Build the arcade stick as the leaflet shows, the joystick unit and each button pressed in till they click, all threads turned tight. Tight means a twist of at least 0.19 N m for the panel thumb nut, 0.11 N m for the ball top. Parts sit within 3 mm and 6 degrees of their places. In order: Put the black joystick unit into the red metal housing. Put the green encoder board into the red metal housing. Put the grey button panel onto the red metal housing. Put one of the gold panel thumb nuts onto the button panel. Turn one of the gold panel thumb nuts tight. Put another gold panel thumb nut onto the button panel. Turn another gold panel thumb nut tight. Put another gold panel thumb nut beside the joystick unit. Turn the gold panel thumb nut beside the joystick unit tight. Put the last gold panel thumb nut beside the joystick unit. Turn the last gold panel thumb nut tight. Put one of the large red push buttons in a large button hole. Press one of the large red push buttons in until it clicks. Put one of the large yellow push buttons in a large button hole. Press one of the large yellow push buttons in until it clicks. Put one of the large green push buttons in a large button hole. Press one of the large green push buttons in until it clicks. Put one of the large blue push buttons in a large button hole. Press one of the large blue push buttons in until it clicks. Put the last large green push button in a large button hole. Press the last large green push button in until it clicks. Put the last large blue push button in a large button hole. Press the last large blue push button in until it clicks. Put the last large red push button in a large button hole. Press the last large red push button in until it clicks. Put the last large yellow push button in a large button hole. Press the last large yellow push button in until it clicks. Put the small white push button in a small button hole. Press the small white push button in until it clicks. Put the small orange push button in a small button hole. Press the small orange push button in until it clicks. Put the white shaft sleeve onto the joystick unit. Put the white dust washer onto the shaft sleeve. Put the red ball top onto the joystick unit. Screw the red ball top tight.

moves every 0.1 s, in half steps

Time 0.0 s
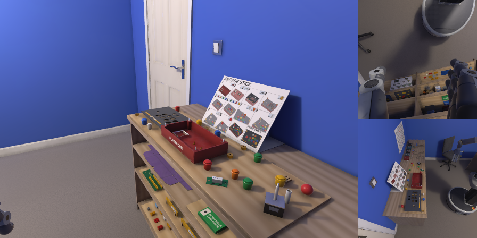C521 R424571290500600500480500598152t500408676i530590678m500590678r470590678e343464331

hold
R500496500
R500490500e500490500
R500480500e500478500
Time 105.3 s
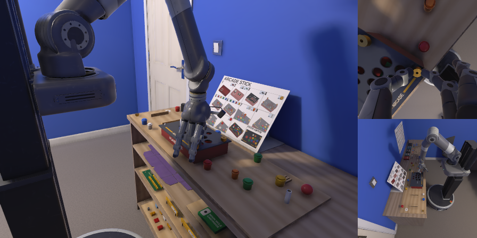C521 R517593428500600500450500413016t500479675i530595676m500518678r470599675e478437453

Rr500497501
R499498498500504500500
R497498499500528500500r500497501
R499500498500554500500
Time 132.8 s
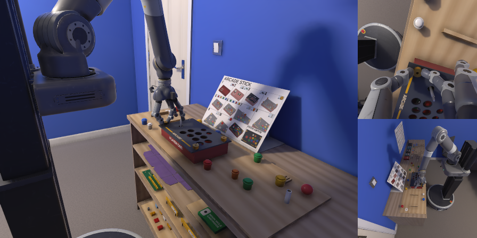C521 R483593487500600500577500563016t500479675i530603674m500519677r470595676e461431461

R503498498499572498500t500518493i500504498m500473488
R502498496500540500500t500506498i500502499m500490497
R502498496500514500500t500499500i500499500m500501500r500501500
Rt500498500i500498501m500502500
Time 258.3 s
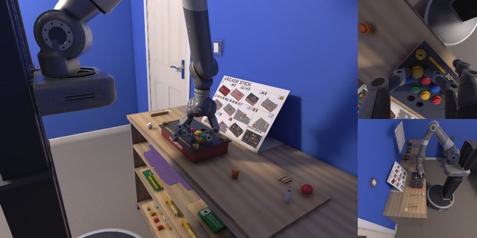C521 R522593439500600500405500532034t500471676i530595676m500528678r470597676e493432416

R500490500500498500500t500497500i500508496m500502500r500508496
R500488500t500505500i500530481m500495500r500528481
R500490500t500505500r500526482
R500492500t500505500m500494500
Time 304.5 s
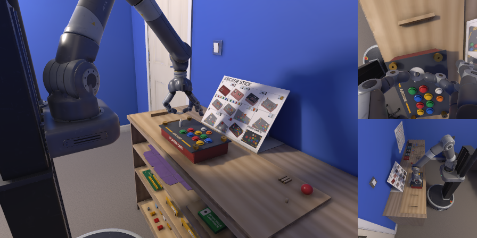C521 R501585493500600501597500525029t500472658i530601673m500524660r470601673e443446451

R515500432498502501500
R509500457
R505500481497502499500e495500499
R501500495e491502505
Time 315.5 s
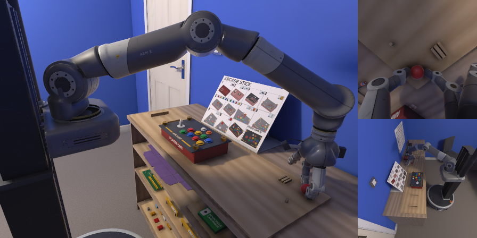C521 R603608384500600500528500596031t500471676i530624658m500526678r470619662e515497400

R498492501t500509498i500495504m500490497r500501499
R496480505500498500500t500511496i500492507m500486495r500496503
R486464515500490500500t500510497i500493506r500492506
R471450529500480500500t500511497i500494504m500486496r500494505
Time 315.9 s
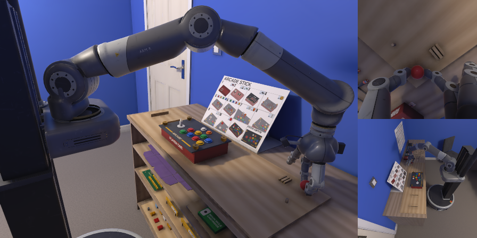C521 R602604385500600500525500597028t500473676i530615665m500525678r470613667e513492401

R456442543500470500500i500495504r500497502
R444438555500462500500i500497502m500485495r500499501
R438438563498456501500
R436440564498456501500r500497502
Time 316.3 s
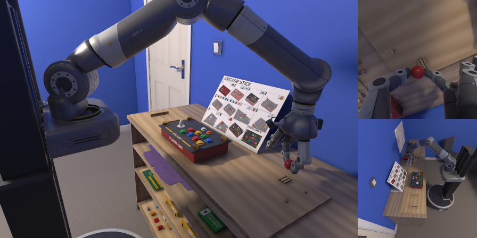C521 R590591397501600500497500600028t500474676i530608670m500525678r470609669e504473406

R436444564499456503500i500498501r500498501
R436446564501454502500
R434458568501452502500i500497502r500498501
R429474573499450503500i500496502r500496502
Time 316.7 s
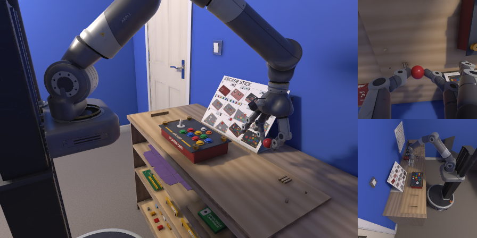C521 R576579411501600500463500593028t500474676i530606671m500525678r470607671e491458409

R426488575499450503500e454462521
R426496575499448503500i500498501r500496502e457466521
R424500576501448502500i500497501r500496502
R424500576501448502500
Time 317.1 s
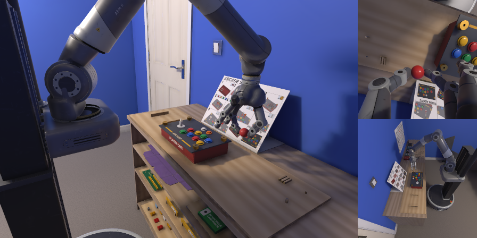C521 R559578428501600500429501571028t500474676i530602673m500525678r470602673e481450412

R424500576501448502500i500497502r500496502
R425498578500446500500i500496502
R424500576500448500500
R424500576499448503500i500499500r500498501
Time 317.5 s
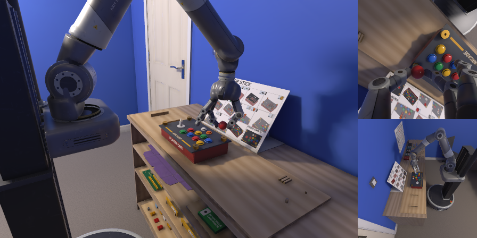C521 R542578445501600500407501537028t500474676i530597676m500525678r470598675e472445415

R424500576499448503500i500499500
R425500578501448502500
R424498576501448502500t500509497i500497501r500499500
R424500576501448502500
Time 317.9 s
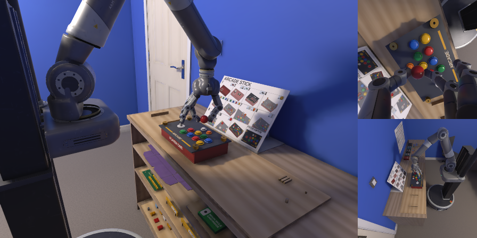C521 R525578462500600500400500497028t500474676i530595676m500525678r470596676e467443418

R424500576500448500500
R426500575500448500500r500498500
R427498572501450502500
R433500566501454502500
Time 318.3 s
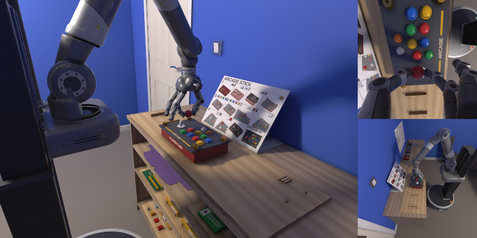C521 R509578478500600500409500458028t500474676i530594676m500525678r470594676e463442422

R451500551501464502500
R469500533501478502500e493500516
R486500515501490502500e494500509
hold
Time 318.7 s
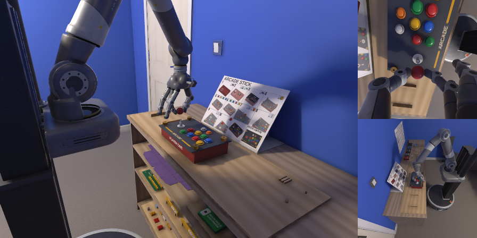C521 R501578486500600500419500441028t500474676i530594676m500525678r470594676e462442426

hold
hold
R502504496
R503510493e511502496
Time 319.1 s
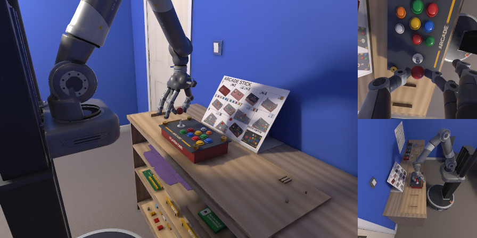C521 R501578486499600500419500441028t500474676i530594676m500525678r470594676e462442425

R505516490e521506492
R509520488e520508495
R506520491e514508501
R502518496e509506504
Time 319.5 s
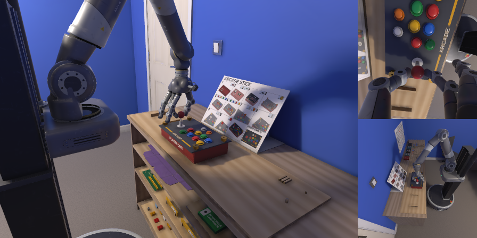C521 R503583484499600500419499441028t500474676i530594676m500525678r470594676e466444425

R501514497e507504503
R500508500
hold
hold
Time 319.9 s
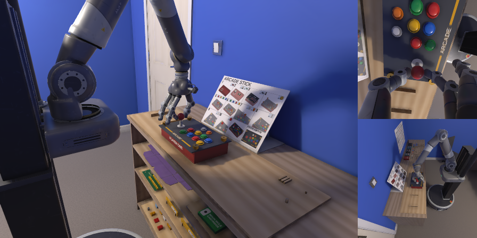C521 R502584484499600500419499441028t500473676i530594676m500525678r470594676e467444425

R502502499499528498500
R503502501499560498500
R503502501502584499500
R503502501502602499500
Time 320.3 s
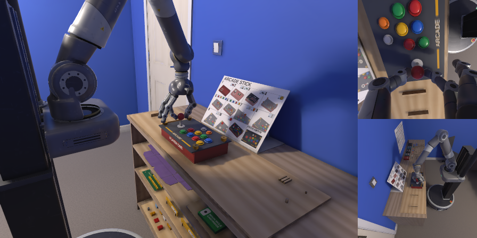C521 R503584484500600500403500477028t500474676i530594676m500525678r470594676e465444427

R502502499500610500500
R503502498500612500500
R503502498499612498500
R503502498499612498500
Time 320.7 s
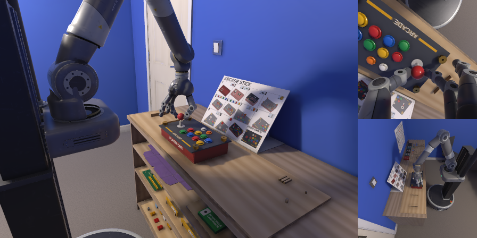C521 R503584484500600500418500557028t500474676i530594676m500525677r470594676e461443431

R503502498500612500500
R503502498500610500500
R502502496499612498500
R502502496499612498500
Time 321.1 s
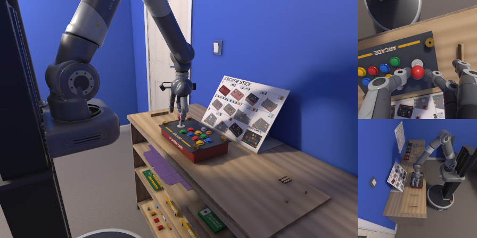C521 R503584484500600500489500599028t500474676i530594676m500525677r470594676e456443435

R502502496500610500500e475502524
R502502496500610500500
R501502497499612498500
R501502497497612499500
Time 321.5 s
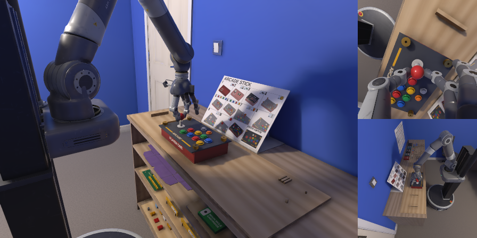C521 R503584483500600501559499581028t500473676i530594676m500524677r470594676e451443440

R501502497498612501500
R501502497500610500500
R498500497500610500500
R498500497500612500500
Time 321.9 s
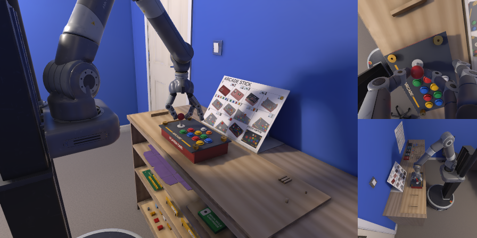C521 R503584483500600500600500498028t500473676i530594676m500524677r470594676e446444445

R499502498500612500500
R499502498500610500500
R499500498498610501500
R500500500498610501500e466516537
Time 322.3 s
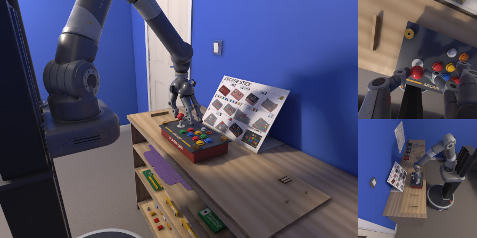C521 R502584483500600500564500423028t500473676i530594676m500524677r470594676e441446450

R500502500499610498500
R498502501499610498500
R501502502500610500500
R501502502500608500500
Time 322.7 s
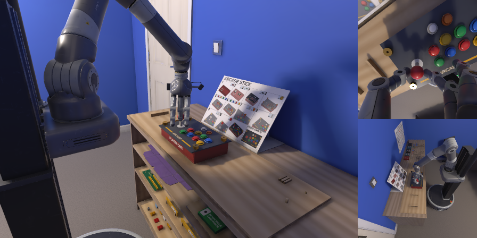C521 R502585484500600500484500401028t500473676i530594676m500524677r470594676e433450458

R501500502500608500500
R503500501500606500500
R503502501500592500500
R503502501499570498500t500508498m500490497
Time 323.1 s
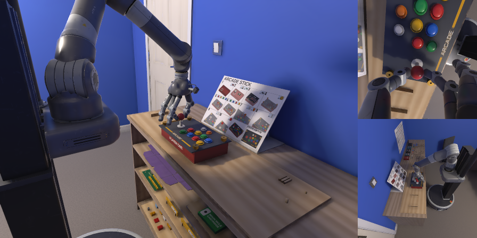C521 R502585484500600500419500442028t500473676i530594676m500524677r470594676e425457467

R502500499499538498500t500503499m500496499
R502500499500512500500t500499500m500501500
R502502499500502500500t500497500m500501500
R502502499500496500500t500496500m500502500
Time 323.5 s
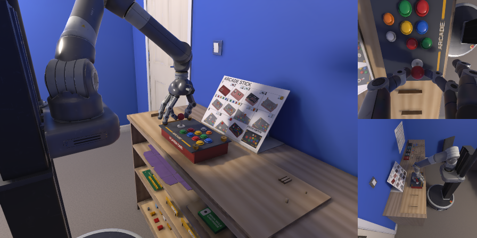C521 R503585484500600500410500457032t500472676i530594676m500526678r470594676e423459469

R500500500500472500500t500495500m500503500
R500500500500444500500t500494500i500515492m500506500r500513493
R501498497500418500500i500520489m500506500r500517491
R501498497500398500500i500522486m500504500r500522488
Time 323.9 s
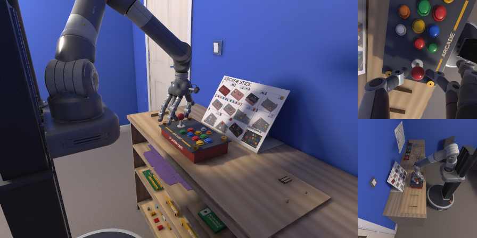C521 R503585484500600500433500426043t500466676i530606670m500532678r470604671e427455465

R500498500500390500500i500515489m500501500r500514491
R500498500501390502500i500511492r500512491
R500498500501392502500i500507495r500505496
R502498499500392500500r500509492
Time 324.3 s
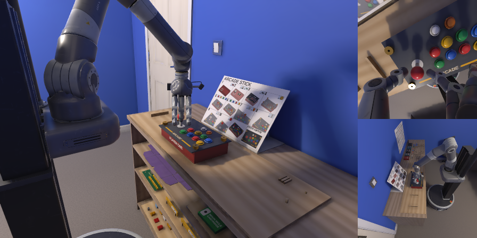C521 R503584484500600500512500401045t500465676i530624658m500533678r470620661e436449456

R500498500500392500500i500501499r500505496
R500498500500390500500
R500500500500390500500i500502498
R500500500501392502500r500501499
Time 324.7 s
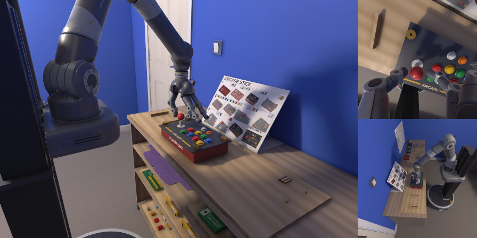C521 R503584484501600500582499443045t500465676i530623659m500533678r470623658e442445449

R500500500501392502500
R502498499500392500500
R499498498500390500500
R498498501500390500500
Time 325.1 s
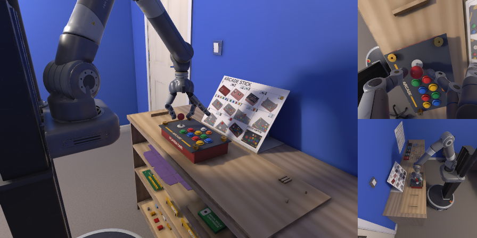C521 R503584484500600500597500524045t500465676i530623659m500533678r470623658e448444443

R500500500500392500500
R500500500498392501500
R500500500498392501500
R500500500501392502500
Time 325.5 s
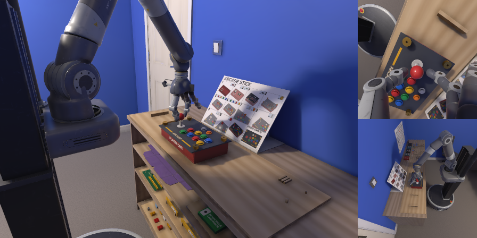C521 R503584484501600500556500583045t500465676i530623659m500533678r470623658e452443438

R499500498501390502500e518498484
R501500497500390500500
R500500500500390500500
R500500500500392500500
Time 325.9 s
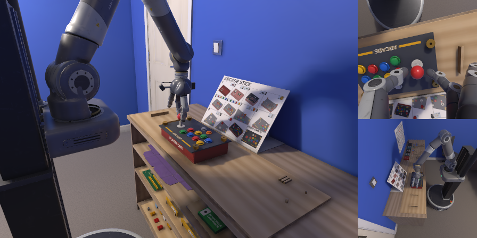C521 R503584484500600500464500593045t500465676i530623659m500533678r470623658e457443434

R500500500500392500500
R500502500500392500500
R500502500500392500500
R501500497500392500500
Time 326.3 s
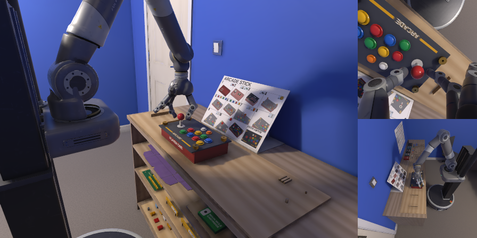C521 R503584484500600500406500535045t500465676i530623659m500533678r470623658e461443430

R499500498500392500500
R500500500500394500500t500504500i500502498m500496500r500501499
R500502500500410500500t500505500e514504489
R500500500500430500500t500505500m500496500
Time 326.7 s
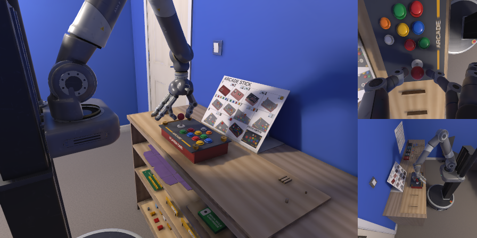C521 R503584483500600500409500459040t500467676i530622659m500530678r470623659e466444426

R500500500500462500500t500505500m500496500r500502498
R502500499500490500500t500505500m500496500
Rt500505500m500496500
Rt500505500m500496500
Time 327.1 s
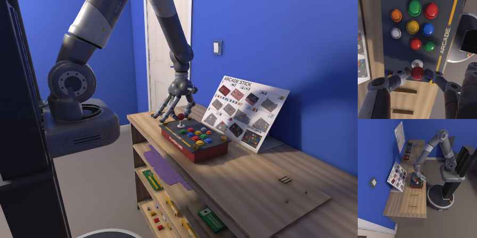C521 R503584483500600500417500444031t500472676i530622660m500527678r470622659e466444425

R500500500500504500500t500503499m500496499r500502498
R500500500500528500500t500507498i500499500m500489497r500499501
R498500501500558500500t500511496i500495504m500483494r500495504
R498500501500582500500t500512496i500493506m500482494r500492506
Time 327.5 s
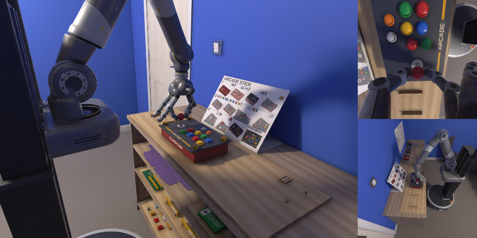C521 R503585483500600500410500457029t500473676i530619662m500526678r470621661e465444426

R500500500500600500500t500513495i500494504m500481493r500491507
R500498500500608500500t500513496i500495503r500492506
R500498500500610500500i500496503r500492505
R501498502500610500500i500492505r500495503
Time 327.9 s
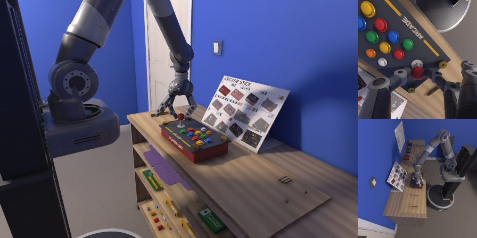C521 R503585483500600500409500542028t500474676i530610668m500525678r470609669e461443430

R501498502500610500500i500493504r500496503
R501498502500608500500i500497502r500494503
R501500502500608500500i500497501r500496502
R501500502499610498500r500501499e473500525
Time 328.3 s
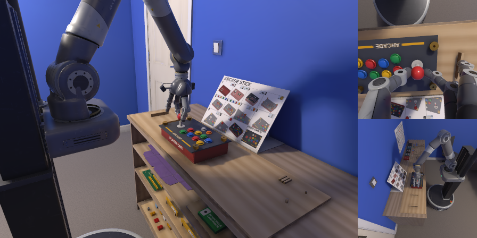C521 R503585483500600500461500592028t500474676i530605672m500525678r470603673e457443434

R503498501499610498500
R503498501500608500500i500496502
R503500501500608500500i500495503
R502500499499610498500
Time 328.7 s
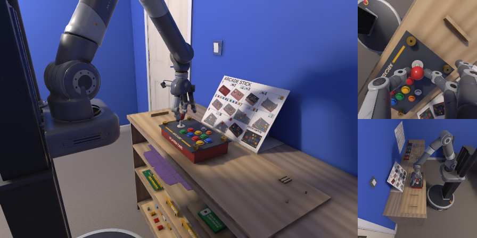C521 R502585484500600500552500585028t500474676i530599675m500525677r470602674e452443439

R503500498499610498500
R503500498500608500500
R503500498500610500500
R502500496499610498500
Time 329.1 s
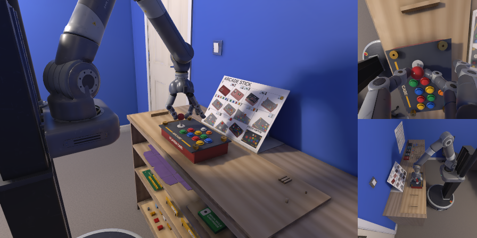C521 R503585484500600500599501517028t500474676i530596676m500525677r470603674e448444444

R502500496499610498500e472506526
R502500496500610500500
R502500496500608500500
R501500495499608498500
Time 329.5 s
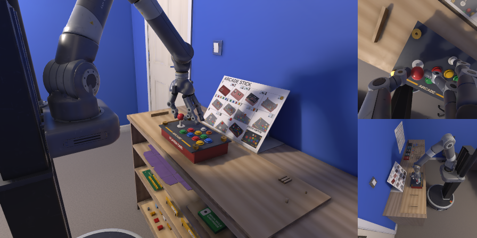C521 R503585484499600500578501437028t500473676i530596676m500524677r470603674e442446449

R500500496499608498500
R500500496500610500500
R500500496500610500500e463520539
R499500498498610501500
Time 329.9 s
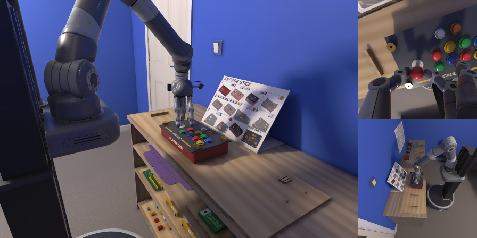C521 R503585484500600501505501400028t500473676i530596676m500524677r470603674e435449456

R499500498497608499500
R499500498497608499500
R499500498500606500500
R499500498500592500500
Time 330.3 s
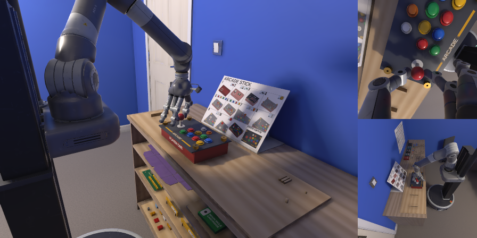C521 R503585484500600500429500429028t500474676i530596676m500525677r470603674e427455465

R499500498500568500500t500510497i500501499m500486496r500504497
R499500498500538500500t500503499i500500499m500495499r500502499
R499500498498514501500t500499500i500500501m500501500r500501500
R500500500t500498500i500500501m500502500
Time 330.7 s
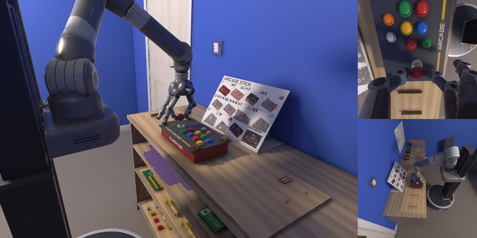C521 R503585483500600500410500457030t500472676i530597676m500525678r470603674e423459469

R500500500500496500500t500497500m500503500
R499500498500472500500t500496500i500499500m500504500r500499500
R499500498500444500500t500493500i500513492m500506500r500511493
R500498500500416500500t500495500i500516490r500514491
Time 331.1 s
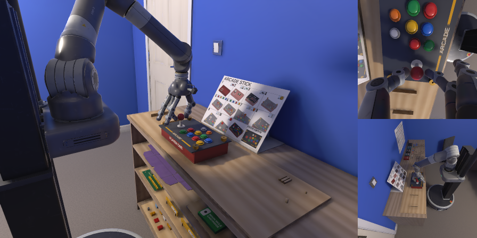C521 R503585483500600500417500444037t500469676i530597676m500529678r470602674e425457467

R502498499500398500500i500522485r500517488
R502498499500392500500i500516488r500512491
R500498500500392500500i500512491r500506495
R501498502501390502500i500506495r500505495
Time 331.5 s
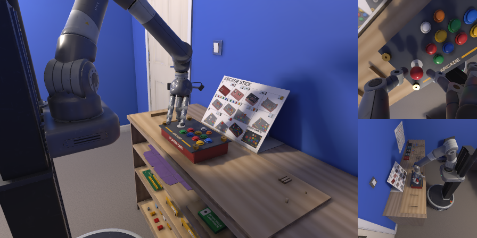C521 R503585483500600500490500401045t500465676i530621660m500533678r470621660e433450458

R500498500501390502500i500503497
R502498499500392500500
R500498500500392500500i500501499
R500500500501390502500
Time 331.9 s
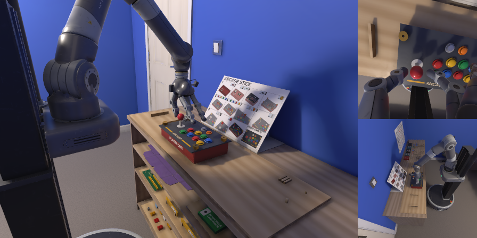C521 R503584483500600499568499427045t500465676i530624657m500533678r470624657e440446451

R500500500501390502500
R500500500501392502500
R500498500500392500500
R500498500500392500500
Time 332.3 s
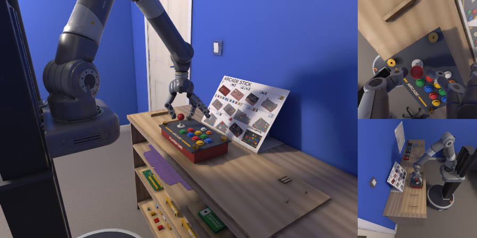C521 R503584483500600500600500503045t500465676i530625657m500533678r470624657e446444445

R500500500501392502500
R500500500501392502500
R500500500500392500500
R500500500500390500500
